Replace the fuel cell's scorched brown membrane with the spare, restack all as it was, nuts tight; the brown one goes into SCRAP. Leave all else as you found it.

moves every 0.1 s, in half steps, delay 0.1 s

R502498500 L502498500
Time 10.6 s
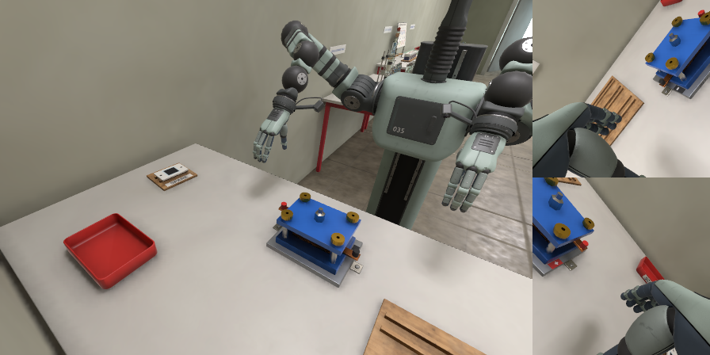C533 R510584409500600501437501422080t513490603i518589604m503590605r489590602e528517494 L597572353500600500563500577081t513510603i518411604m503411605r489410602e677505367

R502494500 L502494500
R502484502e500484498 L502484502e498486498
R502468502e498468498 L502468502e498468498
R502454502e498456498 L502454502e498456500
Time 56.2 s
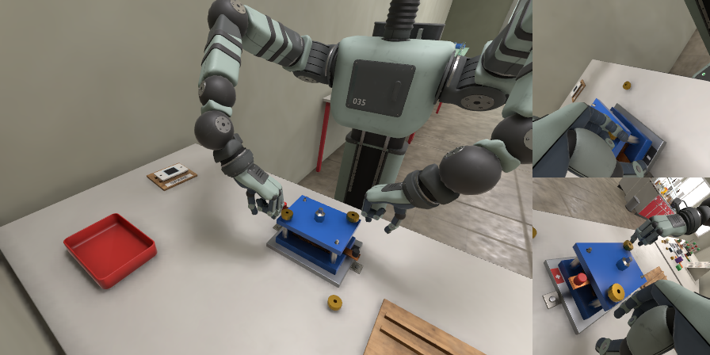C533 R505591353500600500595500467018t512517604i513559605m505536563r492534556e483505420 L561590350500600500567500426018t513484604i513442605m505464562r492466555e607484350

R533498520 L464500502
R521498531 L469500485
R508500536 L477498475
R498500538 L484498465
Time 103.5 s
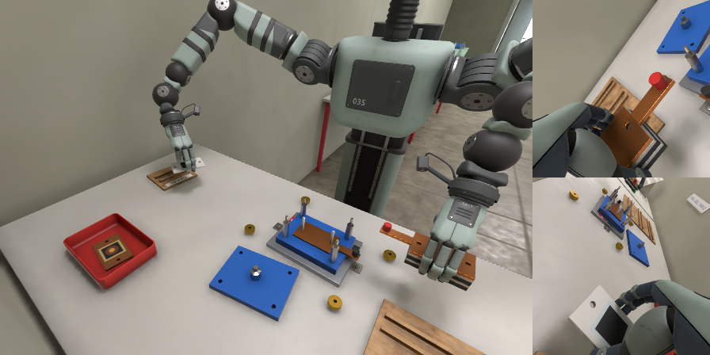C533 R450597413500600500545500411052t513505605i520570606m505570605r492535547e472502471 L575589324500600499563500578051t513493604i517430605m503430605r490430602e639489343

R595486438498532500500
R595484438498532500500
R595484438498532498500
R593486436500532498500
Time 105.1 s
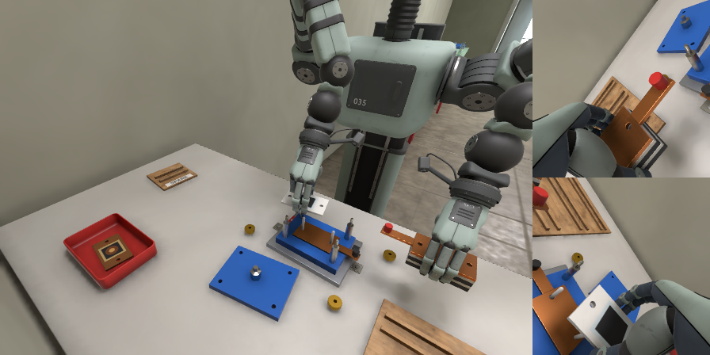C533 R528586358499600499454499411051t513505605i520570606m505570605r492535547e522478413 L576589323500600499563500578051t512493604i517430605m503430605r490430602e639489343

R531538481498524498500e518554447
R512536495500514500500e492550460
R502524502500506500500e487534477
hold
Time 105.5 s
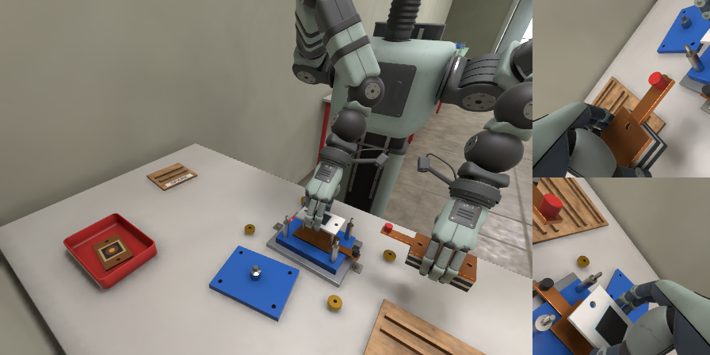C533 R534594354499600500441499419051t513505605i520570606m505570605r492535547e528488402 L576589323500600500563500578051t512493604i517430605m503430605r490430602e639489343

hold
hold
hold
hold
R498500502
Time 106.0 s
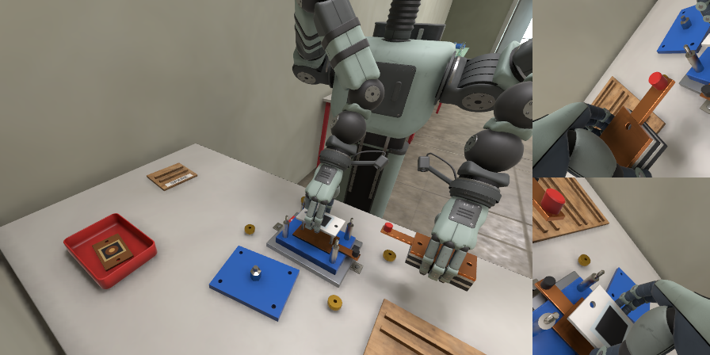C533 R534594354499600499441499419051t513505605i520570606m505570605r492535547e527489401 L576589323500600499563500578051t512493604i517430605m503430605r490430602e639489343

R496500504
R496500504
hold
R498498504
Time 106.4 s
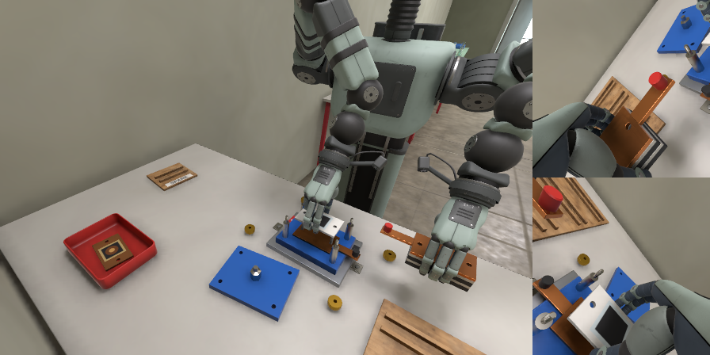C533 R534595354499600499441499419051t513505605i520570606m505570605r492535547e527489401 L576589323500600500563500578051t512493604i517430605m503430605r490430602e639489343

hold
hold
R500502504
R500508502
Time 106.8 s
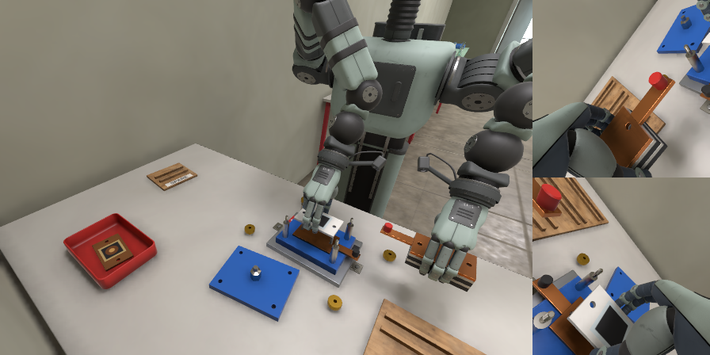C533 R533595354499600499441499419051t513505605i520570606m505570605r492535547e527489401 L576589323500600500563500578051t512493604i517430605m503430605r490430602e639489343

R500510502498502498500
R500510502
R500510504
R500510504
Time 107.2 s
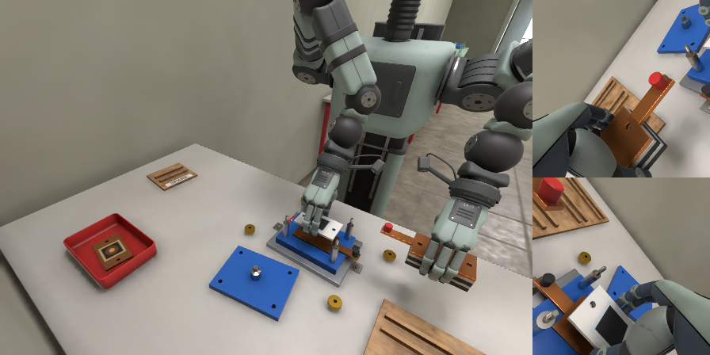C533 R533597354500600499440499420051t513505605i520570606m505570605r492535547e527491400 L576589323500600500563500578051t512493604i517430605m503430605r490430602e639489343

R500510504e488514491
R500510504e486516491
R500510502e490514494
R500510502t501512499m499494499r500501500e492514494
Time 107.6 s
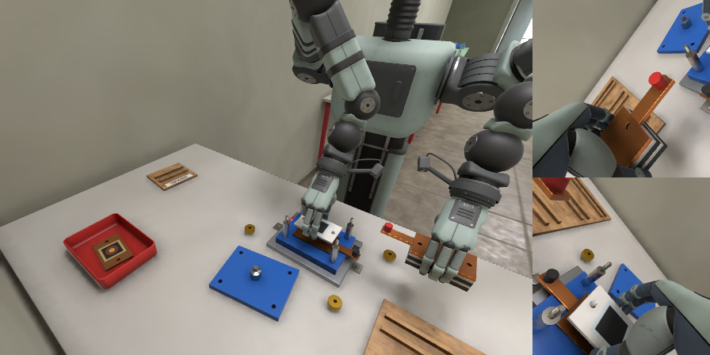C533 R534600354500600499440499420051t513505605i520570606m505570605r492535547e525494398 L576589323500600499563500578051t512493604i517430605m503430605r490430602e639489343

R500510504
R500510504
R500510502
R500510502e490516494
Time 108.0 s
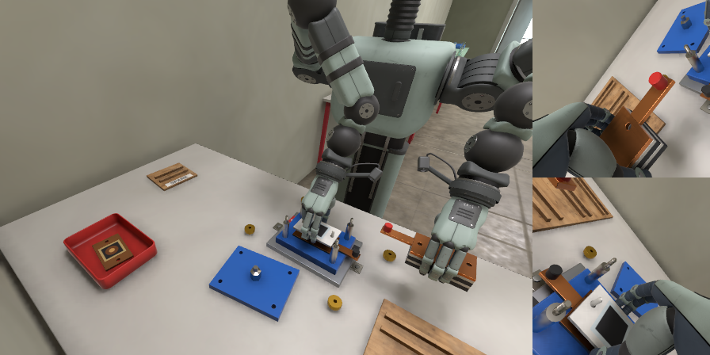C533 R533602354500600499440499420051t513506605i520570606m505570605r492536547e525496397 L576589323500600499563500578051t512493604i517430605m503430605r490430602e639489343

R500510504e486516493
R500510504e488516493
R500510502
R500510502
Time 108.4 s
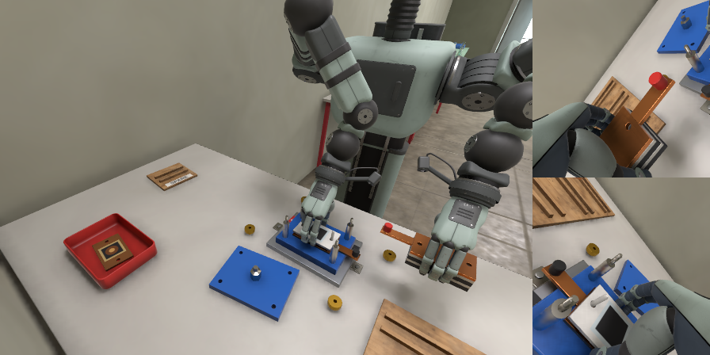C533 R533605354500600499440499420051t513506604i520570606m505570605r492536547e523499396 L576589323500600499563500578051t512493604i517430605m503430605r490430602e639489343

hold
hold
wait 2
R500498504
hold
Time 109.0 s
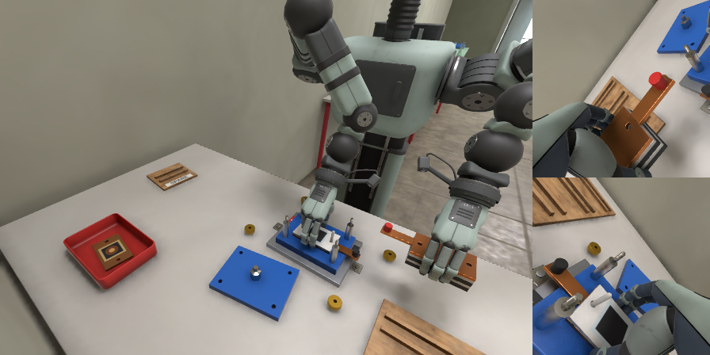C533 R533606354500600499440499420051t513506604i520570606m505570605r492536547e523500395 L576589323500600499563500578051t512493604i517430605m503430605r490430602e639489343

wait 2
R500500504t500507500i500496500m500496500
R500502504t500501500i500499500m500499500
R500500502t500499500i500501500m500501500
R500496504500500498500
R500484504t500499500i500501500m500501500
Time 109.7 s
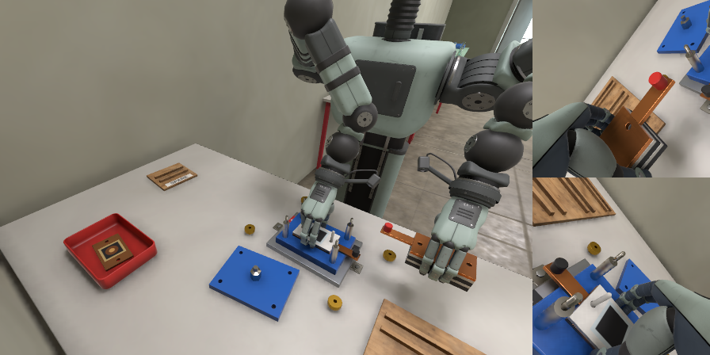C533 R533606354500600499440499420054t513504604i520571606m505571605r492536547e523500395 L576589323500600499563500578051t512493604i517430605m503430605r490430602e639489343

R500470502500498500500t500499500i500501500m500501500 L498494504
R500450502500484502500t500496500i500504500m500504500 L487494513
R496436502500466500500t500493500i500508500m500508500r500499503 L473492523
R476436491500448500500t500495500i500508500m500508500r500499504 L446488540
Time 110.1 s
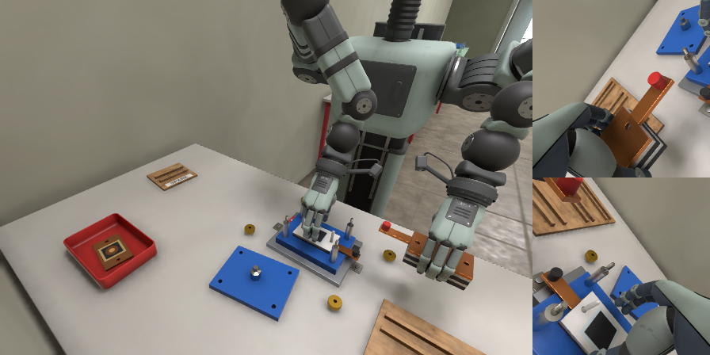C533 R534598354500600499447499415059t513502604i520574606m505574605r492536547e521495398 L574589325500600500563500578051t512493604i517430605m503430605r490430602e637488343

R457444476502434500500r500499504 L423484555
R432462457502428500500r500499505e399492567 L411484564
R414478444500424500500e412518552 L409484566498500500500
R409486436498420500500r500499503 L411484566
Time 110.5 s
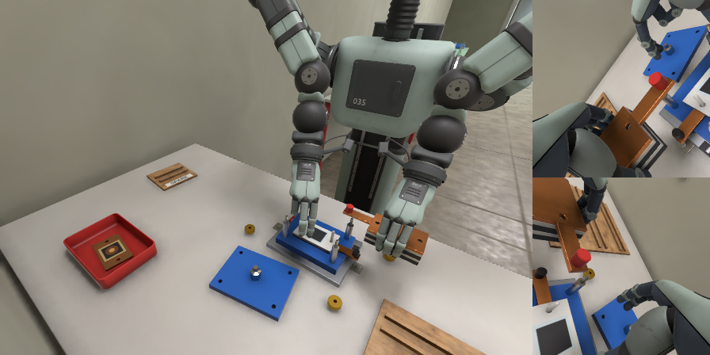C533 R523588347501600500491500400070t513498604i520580606m505580605r492534553e503488413 L558586336501600500563500578051t512493604i517430605m503430605r490430602e617483347

R411492438498420500500 L411484566
R418498444498424502500 L411486566500500502500
R430512453498426502500r500500501 L415492562e424512545
R455540470500428502500 L436512549
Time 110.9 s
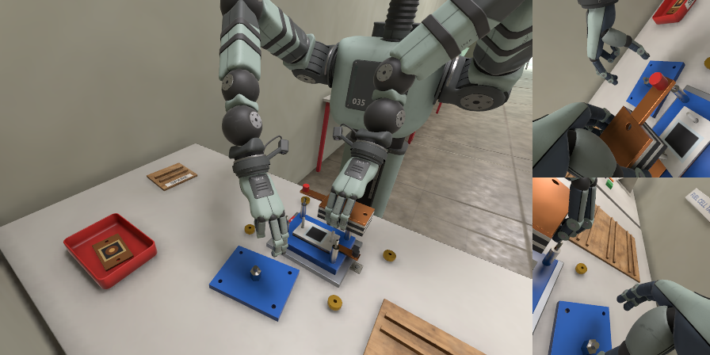C533 R504588334501600500545500411070t513498604i520580606m505580605r492534555e491498415 L538584350500600499563501578051t512493604i517430605m503430605r490430602e596481359

R479564485500434502500 L458534532
R496560494500452502500 L481538515
R502540498500470502500 L496530504t501476496i501513499m500508499r500504499
R504518502498484500500 L504514500
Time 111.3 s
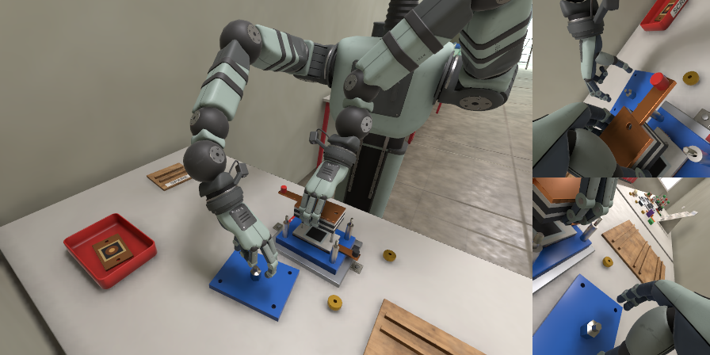C533 R499600331500600500578500437070t513498604i520580606m505580605r492534556e491515406 L530592356500600500563500578051t512493604i517430605m503430605r490430602e583487364

L506502502
R502498502500500500500
hold
hold
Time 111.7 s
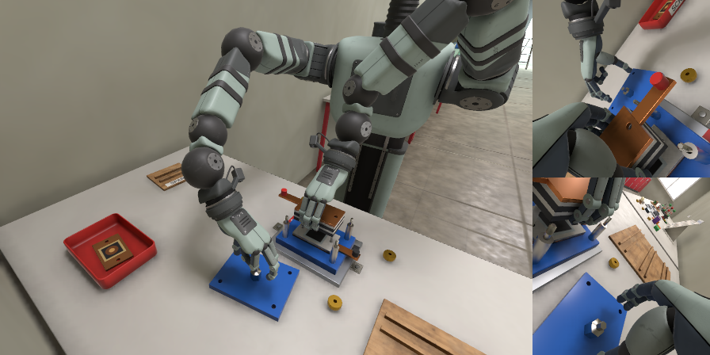C533 R499602331500600500581500441070t513498604i520580606m505580605r492534556e491519405 L530593357500600499563501578051t513493604i518430605m503430605r489430602e582489364

hold
R504498502
hold
L504494500
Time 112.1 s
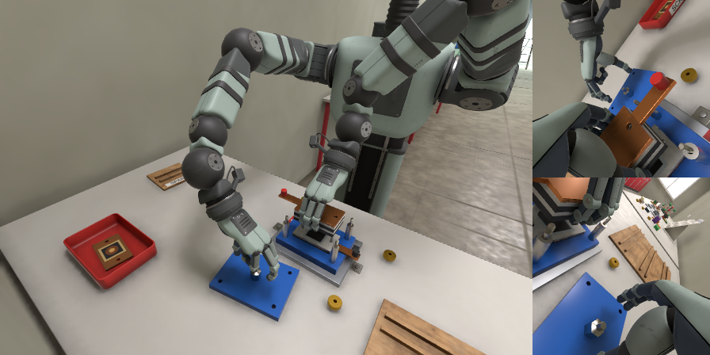C533 R499602331500600500581500441070t513498604i520580606m505580605r492534556e491519405 L530593356500600499563501578051t513493604i518430605m503430605r489430602e582489364

hold
L504496500
hold
hold
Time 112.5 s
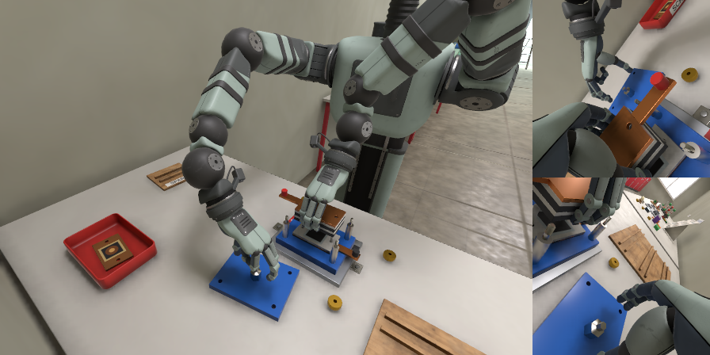C533 R499602331500600500581500441070t513498604i520580606m505580605r492534556e491519405 L530593356500600499563501578051t513493604i518430605m503430605r489430602e582489364

L502498502
L502502502500500502500
L504506502
L504508502500500502500
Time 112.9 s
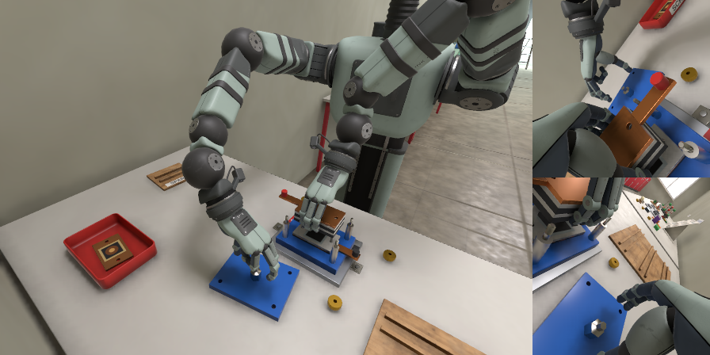C533 R499602331500600500581500441070t513498604i520580606m505580605r492534556e491519405 L530594356499600499563501578051t513493604i518430605m503430605r489430602e582489363

L504508502500500502500
L502508502
L502508502
L502508502
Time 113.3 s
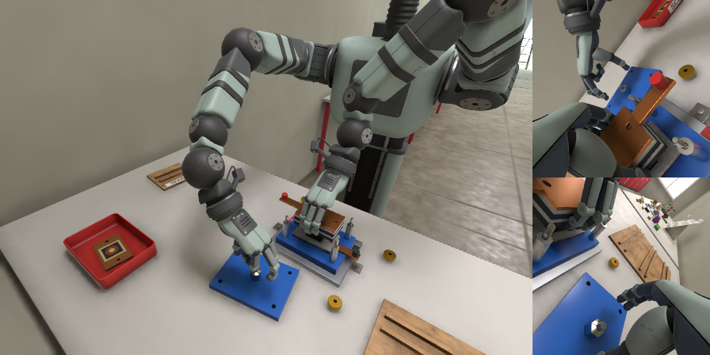C533 R499602331500600500581500441070t513498604i520580606m505580605r492534556e491519405 L531597356498600500563502578051t513493604i518430605m503430605r489430602e581491363

L502508502
L502506502
L502506502
L502506502
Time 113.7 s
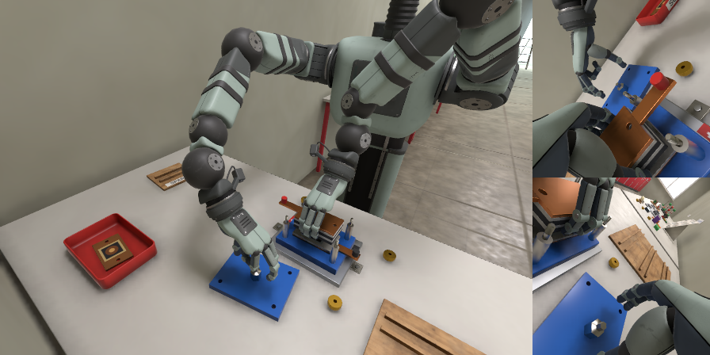C533 R499602331500600500581500441070t513498604i520580606m505580605r492534556e491519405 L531599356498600499563501578051t513493604i518430605m503430605r489430602e579493363

L502508502
L502508500
L502508500
L502506500
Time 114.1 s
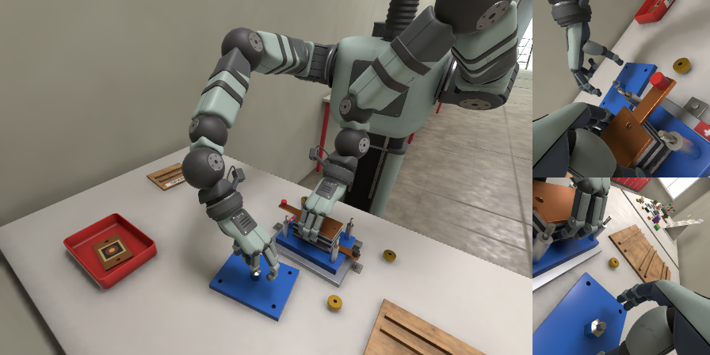C533 R499602331500600500581500441070t513498604i520580606m505580605r492534556e491519405 L530602356498600500563501578051t513493604i518430605m503430605r489430602e578495362

L504506502
L504504502
hold
Lt501476496i499513499r501504500
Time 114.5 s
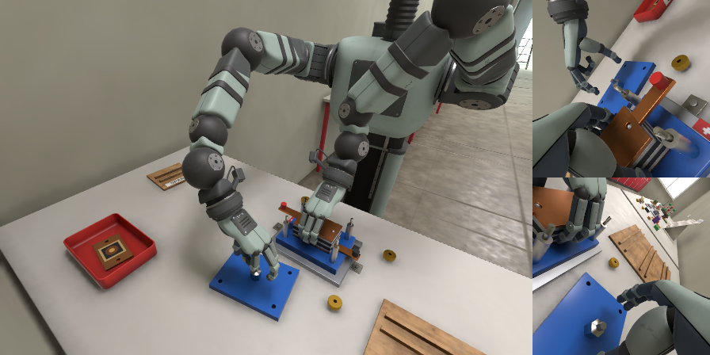C533 R499602331500600500581500441070t513498604i520580606m505580605r492534556e491519405 L531603356498600499563502578051t513493604i518430605m503430605r489430602e577496362

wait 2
Ri499501500m500498500
Rt500498500i497503500m500483496
Rt500495500i495506499m499466483
Rt500493499i494507498m500463468
Rt500494499m501475466
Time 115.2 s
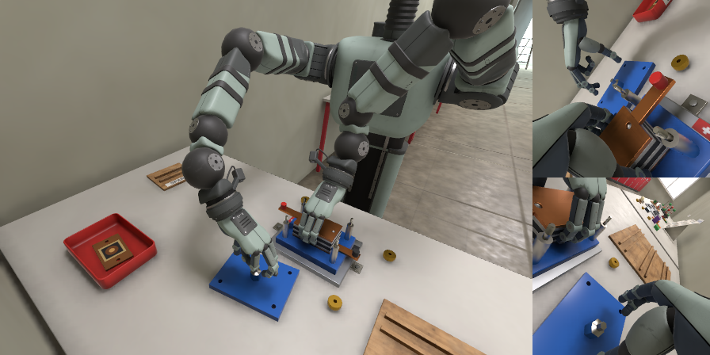C533 R499602331500600500581500441065t513495604i517584605m504562600r492534556e491519405 L531603356498600500563501578051t513492604i517429605m503430605r490430602e577496362

hold
hold
Rm500499494
Ri499496501
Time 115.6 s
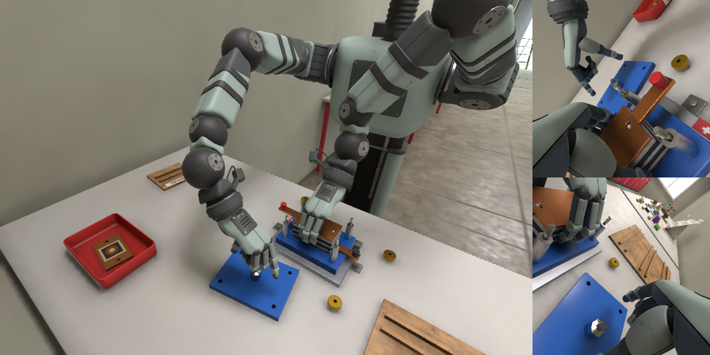C533 R499602331500600500581500441061t512490603i513589604m505537567r492534556e491519405 L531603356498600500563501578051t513492604i517429605m503430605r490430602e577496362

R502498500500508500500t500504501i499491501
R502498498500520500500t500507501i500488501
R504498498500534500500t500510501i500488501
R506498496500546500500t500511500i500489500
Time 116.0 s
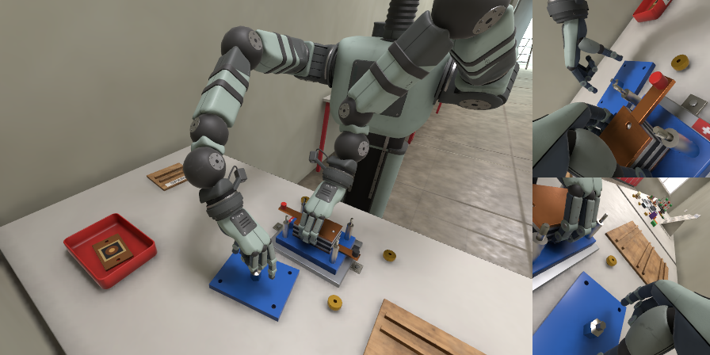C533 R499602330500600500576500435052t513493604i512580605m505537563r492534556e491518406 L531603356498600500563501578051t513492604i517429605m503430605r490430602e577496362

R506496494500558500500t500511500i500494500
R506498492500566500500t500511500i500496500
R508498490500570502500t500505500i500497500
R506498490500570502500t500504500
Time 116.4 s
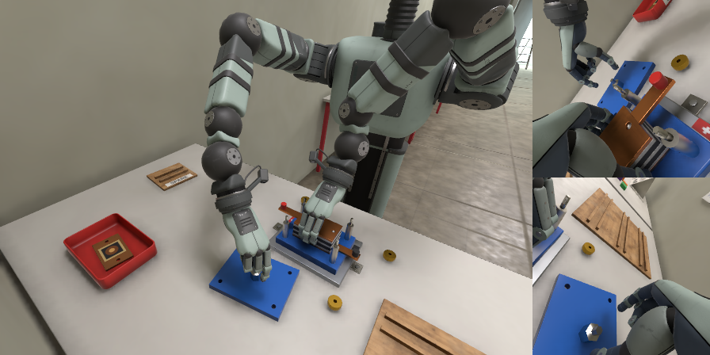C533 R500602329500600500544500410034t513506604i513570605m505537563r492534556e490512408 L531603356498600500563501578051t513492604i517429605m503430605r490430602e577496362

R506498490498570500500t500499500e514492491
R506498492498570500500t500505500i500494500m500500498r500500499e519498485
R506498492500566500500t500501500i500499500m500500499r499500500
R506498492500560500500t500501500i500501500r499500500
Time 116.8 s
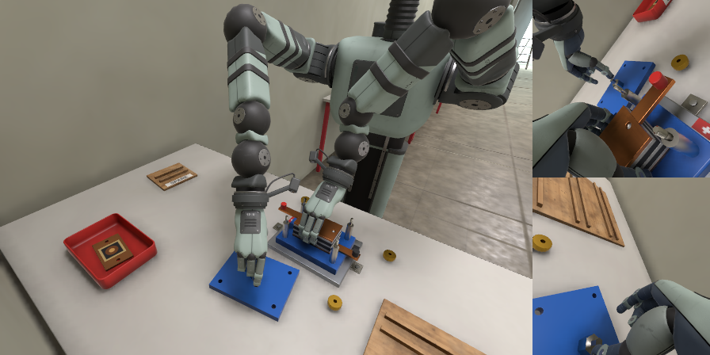C533 R500602327500600500494500400029t513510605i513566605m505537562r492534556e494508407 L531603356498600500563501578051t513492604i517429605m503430605r490430602e577496362

R506500494500548500500m500500501r500500501
R504500496500536500500r501500500
R502498498500522500500
hold
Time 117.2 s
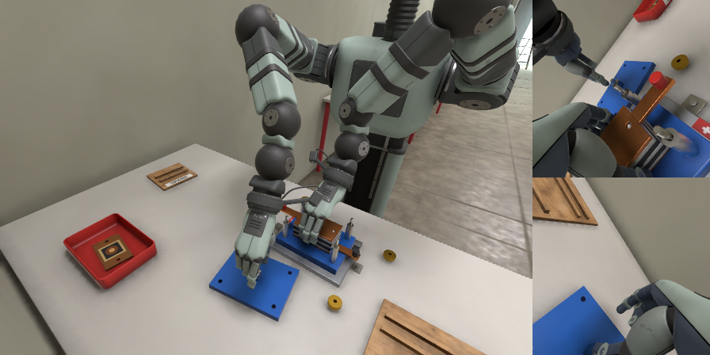C533 R501602325500600500459500409029t513511605i513567605m505537562r492534556e500509402 L531603356498600500563501578051t513492604i517429605m503430605r490430602e577496362

R502498502
hold
hold
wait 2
R506498500
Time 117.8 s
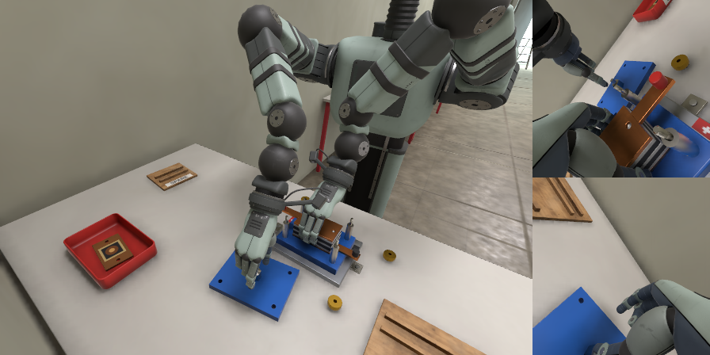C533 R501602325500600500456500410029t513511605i513567605m505537562r492534555e501509401 L531603356498600500563501578051t513492604i517429605m503430605r490430602e577496362

hold
hold
hold
R500496506500488500500
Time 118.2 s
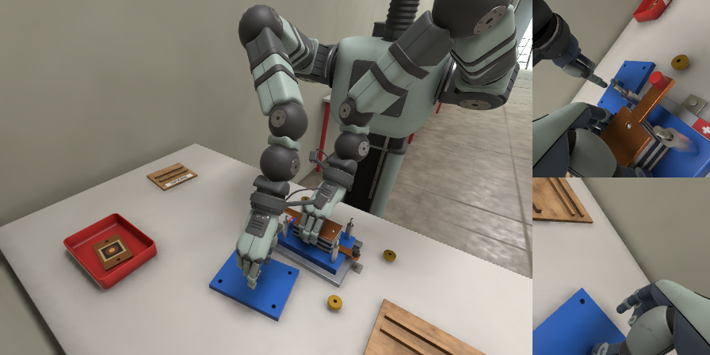C533 R502601325500600500456500410029t513511605i513567605m505537562r492534555e501509401 L531603356498600500563501578051t513492604i517429605m503430605r490430602e577496362

R500492508500472500500
R495488514500452502500
R495486518500436500500
R493484520500426500500
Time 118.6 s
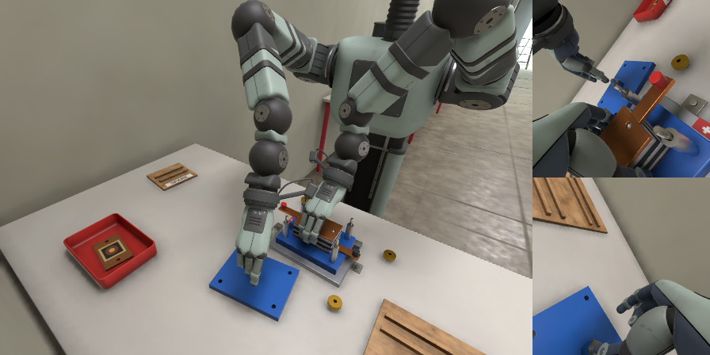C533 R501600327499600500480500402029t513511605i513567605m505537562r492534555e497507404 L531603356498600500563501578051t513492604i517429605m503430605r490430602e577496362

R495484520500420500500
R495488518500422500500
R495492516500428500500
R499500512500430500500
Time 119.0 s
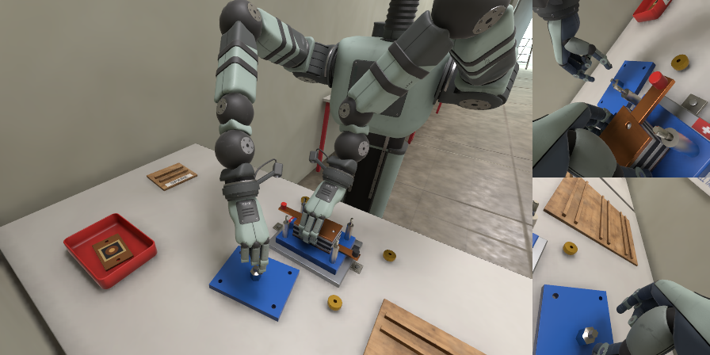C533 R500597331500600500535500406029t513511605i513567605m505537562r492534555e490506411 L531603356498600500563501578051t513492604i517429605m503430605r490430602e577496362

R502508506500430502500
R502516502500430502500
R502518502500430500500
R502516502502444500500
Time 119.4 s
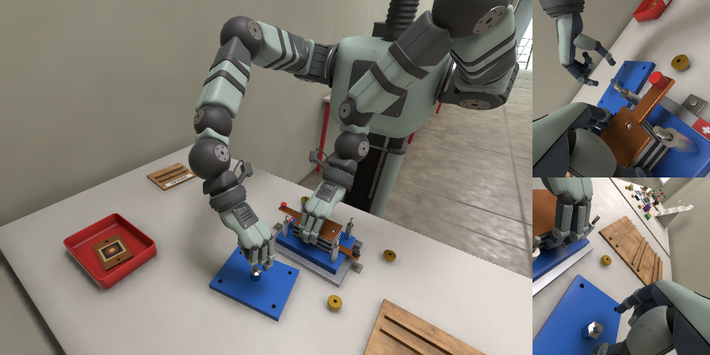C533 R499600331500600499577500436029t513511605i513567605m505537562r492534555e491514407 L531603356498600500563501578051t513492604i517429605m503430605r490430602e577496362

R504510504502464500500
R504504504500482500500 L502498502
hold
hold
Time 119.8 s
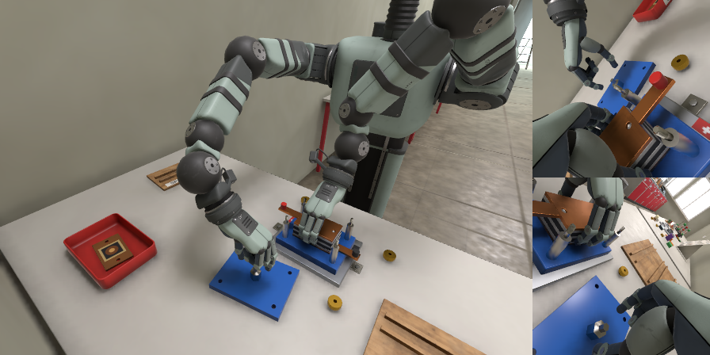C533 R499602332500600500590500456029t513511605i513567605m505537562r492534555e493522403 L531603356498600500563501578051t513493604i517429605m503430605r490430602e577496362

hold
R504506500t500504500i500497500 L502502502t500488499i500507499m501504499r500502500
R506516498500502500500t500505500i500495500 L502504502t500501500i500501500m500501500r500501500
R506528498t500505500i500495500 L502502502i500499500m500499500r500499500
R504532500t500502500i500498500 L502498500
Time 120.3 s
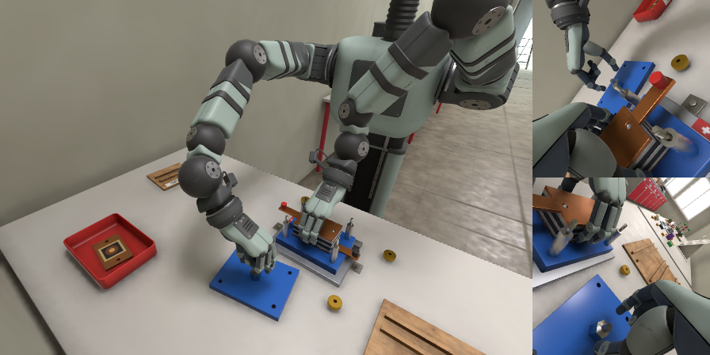C533 R500604331500600500590500456024t513514605i513564605m505537562r492534555e493524402 L531603356498600499563502578053t513495604i517429605m503429605r490430602e577496362

R504528502t500506499i500494499m500500499r500500499 L502488502t500499500i500499500m500498500r500498500
R504518502t500502500i500499500m500499500r499500500 L502474502500502500500t501500500i500498500r500498500
R502508502t500503500i500496500m500500499 L504456500500510502500t500504500i500494500m500495500r500495500
Rt500499500i500501500m500500501 L510446494500520500500t500508500i500492500m500492500r500492500
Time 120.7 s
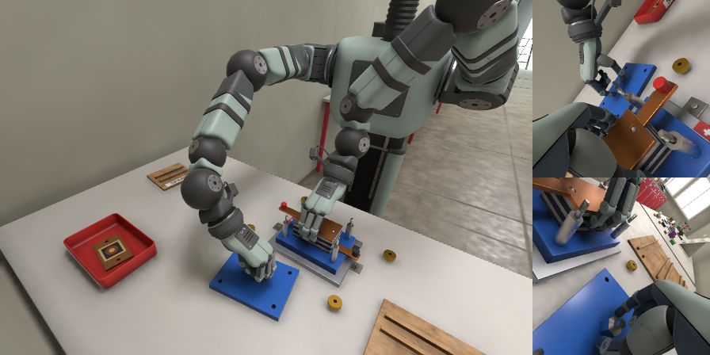C533 R500610331500600500590500456018t513518604i513561605m505536562r492534555e494529401 L530600357498600500564501577056t513495604i517427605m503427605r490428602e578494362

Rt500499500i500501500 L531442481500536498500t499509500i500490500m500490500r500490500
L550444466502550498500i500494500m500494500
L568454453502556500500t500502500i500498500
L580464448500556500500i500501500e668504426
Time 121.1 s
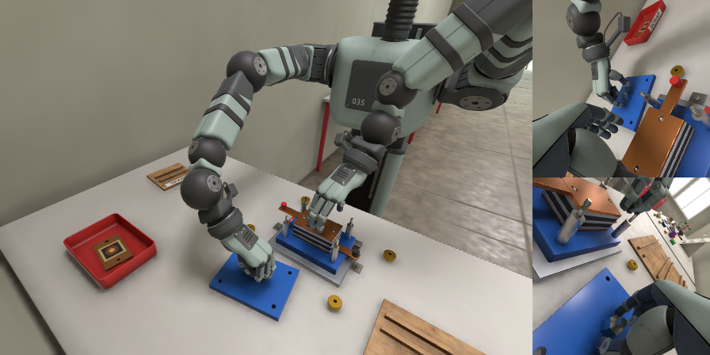C533 R500610331500600500590500456019t513517604i513561605m505536563r491534555e494529401 L538588351499600500583501555075t512505604i517416605m503418605r490418602e596485355

L583470446500556500500
L580472448500556500500
R502498504 L574476449500554500500
L566488455498552500500
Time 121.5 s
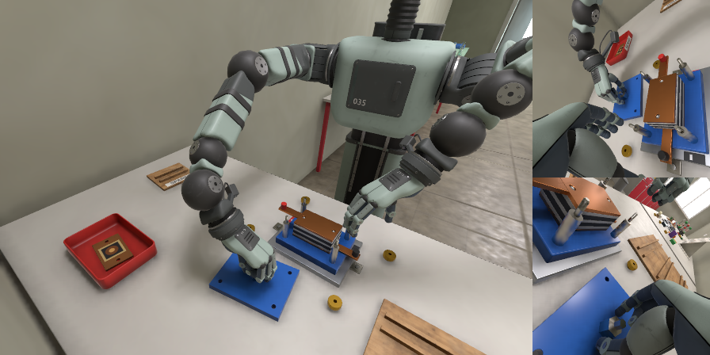C533 R500610331500600500590500456019t513517604i513562605m505536563r491534555e494529401 L555582339499600501598501518074t513504604i517418605m503418605r490417602e630487343

L548516466498550500500
L527540481498546498500
L510544492500536498500
L502534500500522500500
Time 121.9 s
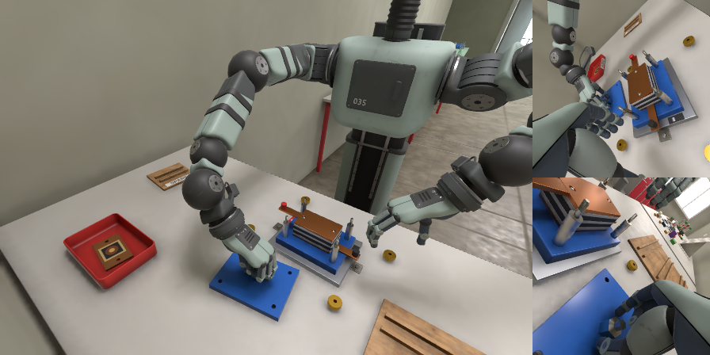C533 R500610331500600500590500455019t513517604i513562605m505536563r491534555e494529401 L564586332499600500599501483074t513504604i517418605m503418605r490417602e642493341

L500518504498510500500
R502496504500500500500
hold
hold
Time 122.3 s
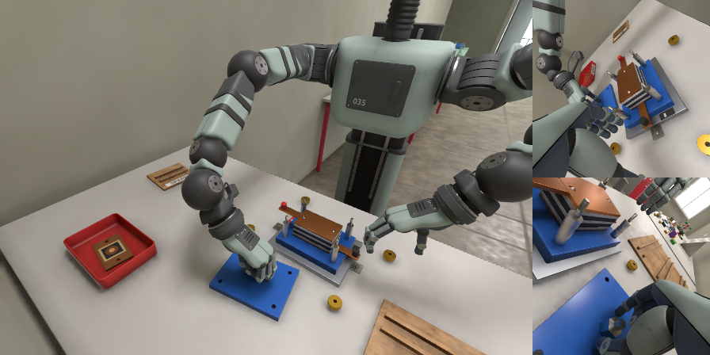C533 R500610331500600500590500456019t513517604i513562605m505536563r491534555e494529401 L564590332499600499597501476074t513504604i517418605m503418605r490417602e640496339

hold
hold
R500498504
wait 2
R500500504 L498500502
hold
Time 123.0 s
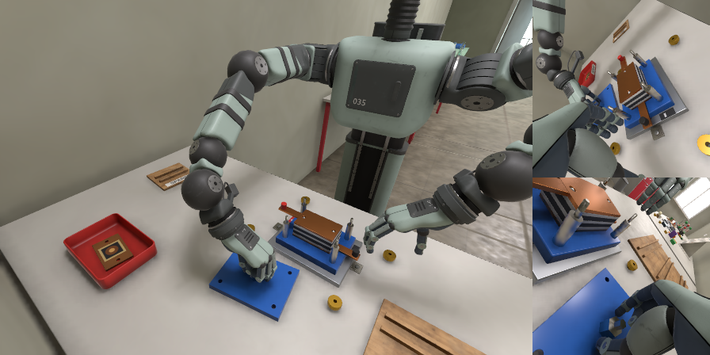C533 R500610331500600500590500456019t513517604i513562605m505536563r491534555e494529401 L564590332499600499597500476074t513504604i517418605m503418605r490417602e640495339

hold
hold
L502498504t500501500i499498500m500512498r500506500
Lt500504500i497496499m501534486r500529494
Lt500505499i496495498m501540470r501545475
